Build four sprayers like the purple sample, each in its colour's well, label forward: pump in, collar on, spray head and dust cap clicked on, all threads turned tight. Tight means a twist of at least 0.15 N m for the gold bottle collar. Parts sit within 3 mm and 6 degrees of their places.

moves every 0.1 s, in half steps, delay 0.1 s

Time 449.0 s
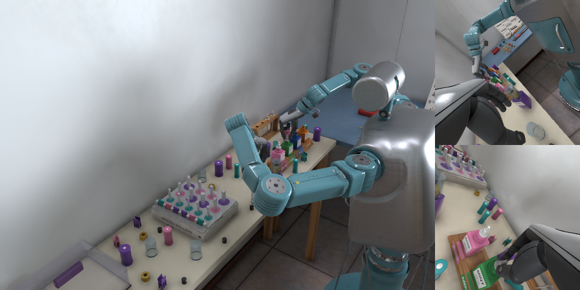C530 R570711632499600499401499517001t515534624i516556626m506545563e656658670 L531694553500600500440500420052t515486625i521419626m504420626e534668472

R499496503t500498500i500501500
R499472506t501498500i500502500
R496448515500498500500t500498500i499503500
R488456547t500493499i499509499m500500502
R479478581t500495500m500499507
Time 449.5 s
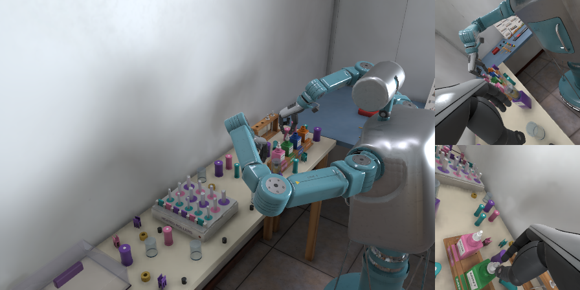C530 R570704634499600499401499517006t515531625i516559626m506545563e656656670 L531694553500600500440500420052t515486625i521419626m504420626e534668472

R475496600t500497500m500500505e515504504
R473500604502500499500i500502500m500500503
R473500604m500499504
R474502601
R475502603m500500505
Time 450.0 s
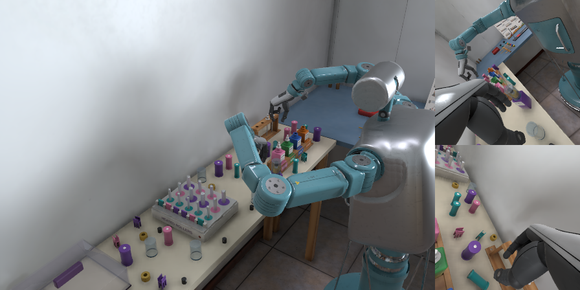C530 R563703661500600500401500516013t515527624i515567625m506543570e659658671 L531694553500600500440500420052t515486625i521419626m504420626e534668472

R474502601m500500502
R474502599m500501502
R476502590502500499500
R483502569
R490502543
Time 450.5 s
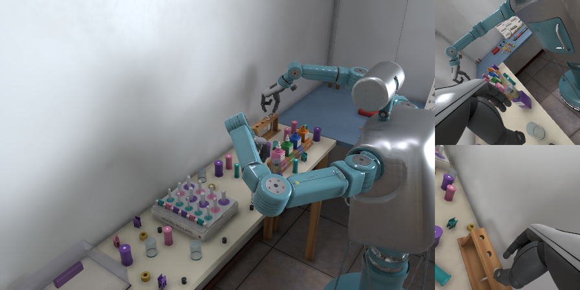C530 R556704686500600499401500516013t515527624i515566625m506544574e651662669 L531694553500600500440500420052t515486625i521419626m504420626e534668472

R497500521
hold
hold
hold
R498522501e503502501
R498544501
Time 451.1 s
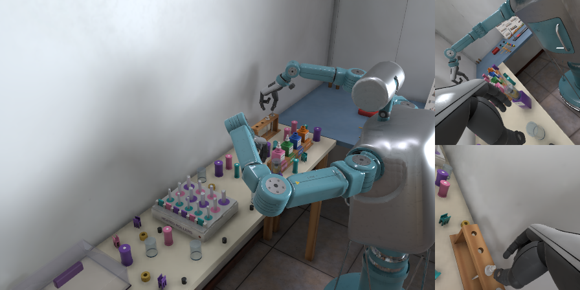C530 R556704690500600500401500516013t515527624i515566625m506544574e648663668 L531694553500600500440500420052t515486625i521419626m504420626e534668472

R498550501
R500542500
R502526499
hold
hold
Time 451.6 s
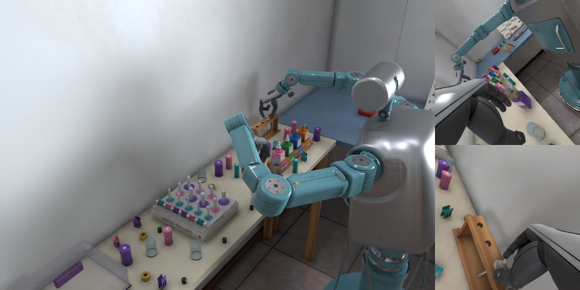C530 R555714690500600500401500516013t515527624i515566625m506544574e649667669 L531694553500600500440500420052t515486625i521419626m504420626e534669472

hold
Rt500506500i500495500
hold
Ri500495500
Rt500505500i501495500
Rt500505500i501495500
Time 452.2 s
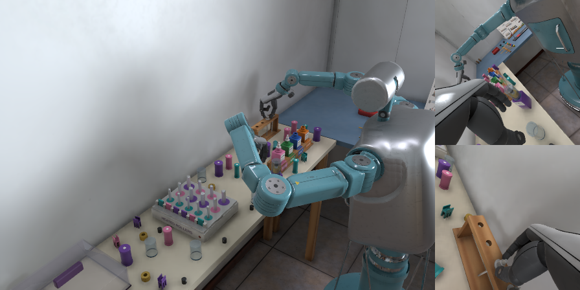C530 R555714690500600500401500516006t515532625i515562625m506544574e649667669 L531694553500600500440500420052t515486625i521419626m504420626e534669472

Ri501495500
Rt500501500i500499500
Rt500505498i500494498m500500499
Rt501510496i501490496m500500497
Rt501514495i502487495
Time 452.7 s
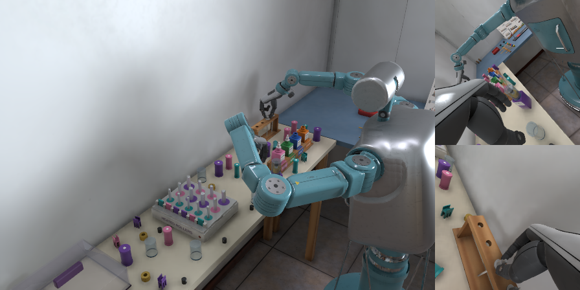C530 R555714690500600500401500516001t515535625i516558626m506544574e649667669 L531694553500600500440500420052t515486625i521419626m504420626e534669472

R500486500m500500497
R500460500m500500497
R500438500m500500497
R500430500m500500497
R499428498
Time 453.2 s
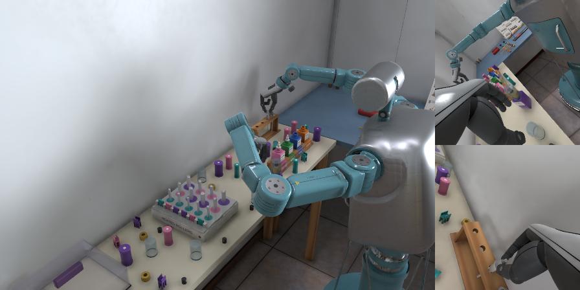C530 R556705690500600500401500516000t515536624i516557625m507544569e648664669 L531694553500600500440500420052t515486625i521419626m504420626e534669472

R501426497m500500497e493462490
R512436482e514460496
R529452457e540468507
R543468431m500500497
R553480414
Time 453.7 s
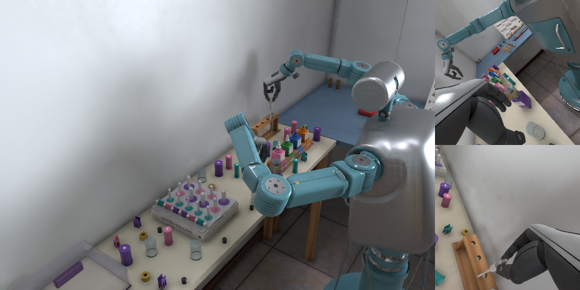C530 R559689684500600500401500516000t515536624i516557625m507544566e651655668 L531695553500600500440500420052t515486625i521419626m504420626e534668472

R558484406
R561486404
R561484404
R560484403e545480499
R552494415
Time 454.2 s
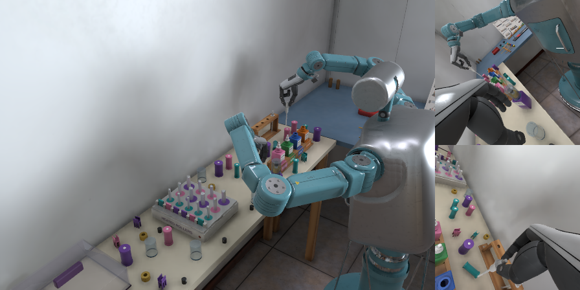C530 R575685659500600501401499517000t515536624i516557625m507544563e667652671 L531694553500600500440500420052t515486625i521419626m504420626e534669472

R541508435
R524516460
R509508484
Rt502511497i502490497m500501499
Rt502507498i501494498
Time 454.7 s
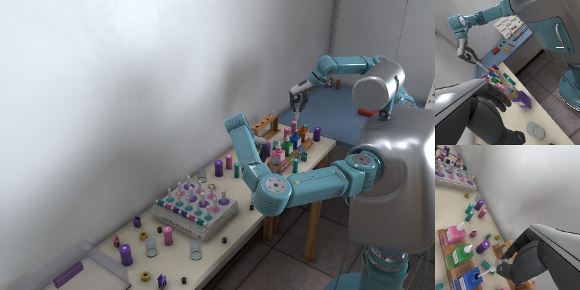C530 R583686647500600500401500517000t515536624i516557625m507544563e673650671 L531695553500600500440500420052t515486625i521419626m504420626e534668472

Rt501506499i500495499m500500501
R500504500501502502500
R499508498502500503500i501494498
R499516498501500504500m500500501
R500524500
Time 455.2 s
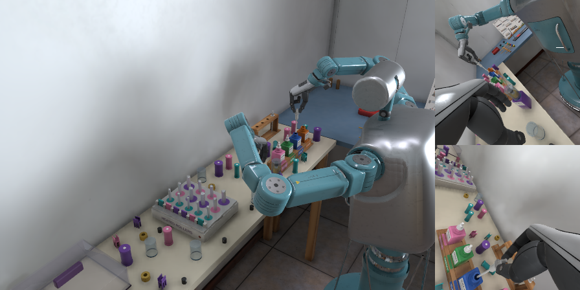C530 R582687647498600501401498517001t515536625i516558626m507545564e673651671 L531694553500600500440500420052t515486625i521419626m504420626e534668472

R501534502501500502500
R500544500
R500552500
R500558500
R500554500e499514503
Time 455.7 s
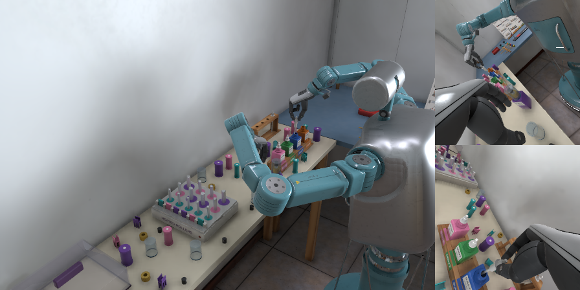C530 R582698647497600501401497517001t515536625i516558625m507545564e674655672 L531694553500600500440500420052t515486625i521419626m504420626e534668472

R500544500
R500534500
R502530499
R500528500
R500524500
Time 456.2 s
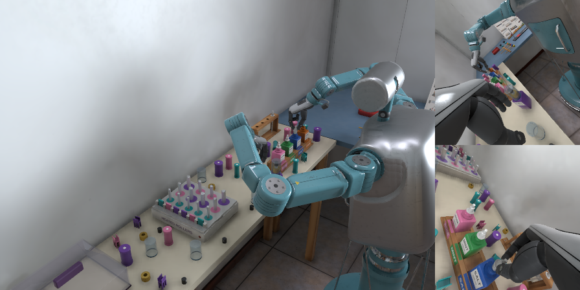C530 R582709647497600501401497517001t515536625i516558625m507545564e674659673 L531694553500600500440500420052t515486625i521419626m504420626e534669472

R500518500
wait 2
Rt501507498i501493498
hold
Rt501504499i501496499
Rt500499500i500499500
R498502501500502500500i500501500
Rt500498500i500502500
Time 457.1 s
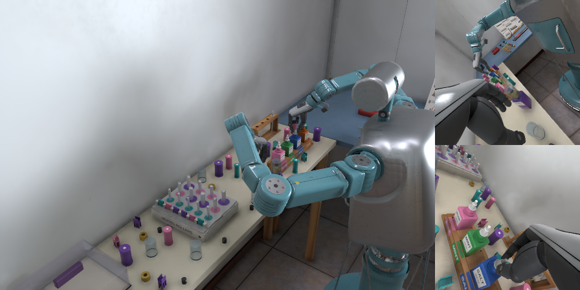C530 R582711647497600501401497517001t515535625i516559626m507545564e674661673 L531694553500600500440500420052t515486625i521419626m504420626e534669472

R498484504t500498500i499503500
R496452512t500497500i499503500
R487446538500498500500t500493500i499506500m500500502
R473470575t500494500
R462492602499500498500t500496500m500498505e486502500
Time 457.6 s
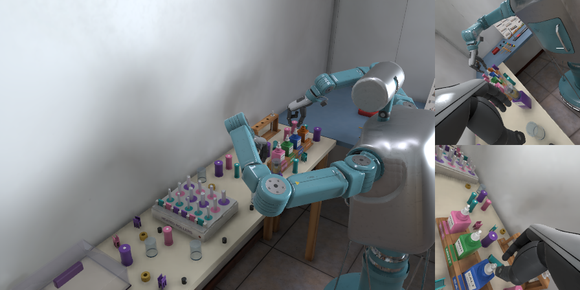C530 R581704650497600501402497517008t515531625i515562626m507545565e674659673 L531694553500600500440500420052t515486625i521419626m504420626e534669472

R459500611m500499504e476502499
R459502611501500497500e466506499
R460504610m499500502e453506498
R459502609m499500502
R459500609500500500500m500500502
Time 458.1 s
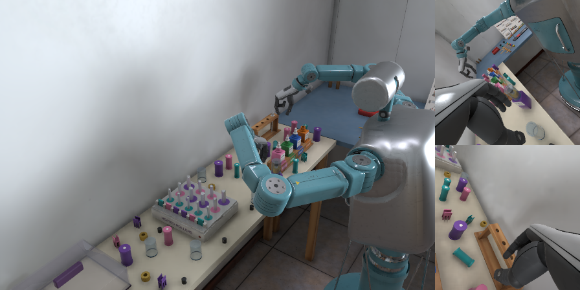C530 R570703679500600500401500517013t515527625i515566626m507543570e667660672 L531695553500600500440500420052t515486625i521419626m504420626e534668472

R465500593m500500502
R477502566m500500502
R487502538m500500502
R496500515m500500502
hold
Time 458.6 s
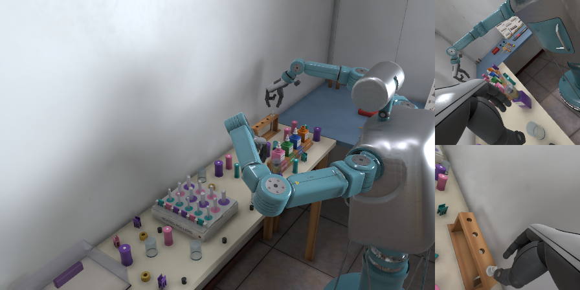C530 R563704699500600499401500517013t515527625i515567626m506543573e653663670 L531694553500600500440500420052t515486625i521419626m504420626e534668472

hold
R501522502
R500544500
R500552500
R500542500
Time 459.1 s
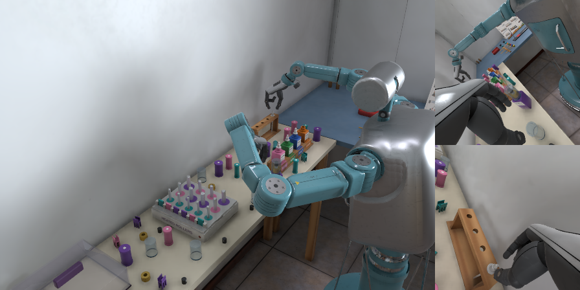C530 R563708699500600500401500517013t515527625i515567626m506543574e653665670 L531694553500600500440500420052t515486625i521419626m504420626e534668472

R500524500
hold
R500502500
hold
R500500500t500504500i500496500
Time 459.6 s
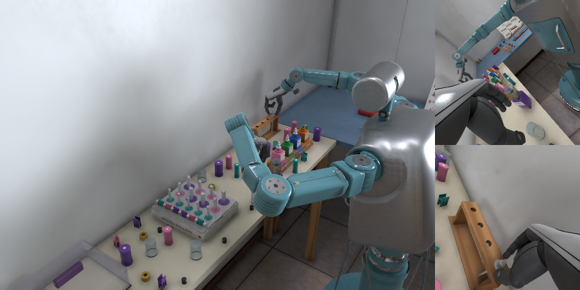C530 R563714699500600500401500517013t515527625i515567626m506543574e653668671 L531694553500600500440500420052t515486625i521419626m504420626e534668472

Rt500506500i500494500
Rt500506500i500494500
Rt500506500i501493500
Rt500506500i501493500
Rt500506500i501493500
